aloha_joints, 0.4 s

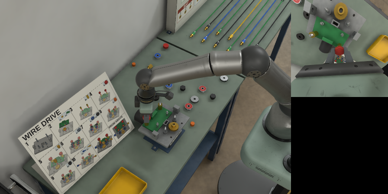R joints -52 36 -23 84 15 64 173, 505 348 149, 0 0 -100, -55 83 0, 28. Torso joints 482. Base. Camera 43 991 1249, 37 -51 -78, -82 -58 -1
[-0.909, 0.627, -0.403, 1.458, 0.264, 1.109, 3.012, 0.26, 0.482, 0.000, 0.000, 0.000]

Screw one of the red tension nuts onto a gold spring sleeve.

[-0.909, 0.627, -0.404, 1.458, 0.264, 1.109, 3.013, 0.40, 0.482, 0.000, 0.000, 0.000]
